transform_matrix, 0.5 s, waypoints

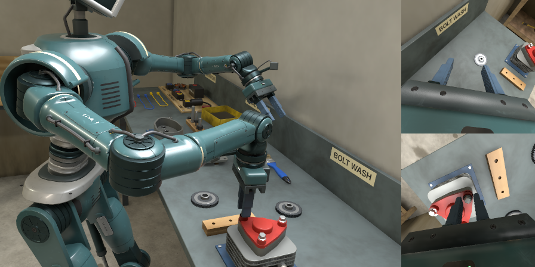R 490 -147 130, -2 1 -100, -34 94 1, 24. L 556 216 249, 61 -36 -70, -51 -86 -1, 60. Base. Camera 494 -891 606, -14 92 -37, 98 17 5
right matrix: -0.942 -0.335 -0.017 0.490 -0.335 0.942 0.006 -0.147 0.014 0.011 -1.000 0.130; gripper: 0.024
left matrix: 0.600 -0.513 0.614 0.556 -0.370 -0.858 -0.356 0.216 0.709 -0.013 -0.705 0.249; gripper: 0.060
base: 0.000 0.000 0.000

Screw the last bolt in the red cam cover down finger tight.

right matrix: -0.942 -0.335 -0.018 0.490 -0.335 0.942 0.005 -0.147 0.015 0.011 -1.000 0.130; gripper: 0.000
left matrix: 0.601 -0.513 0.614 0.556 -0.370 -0.858 -0.356 0.216 0.709 -0.013 -0.705 0.249
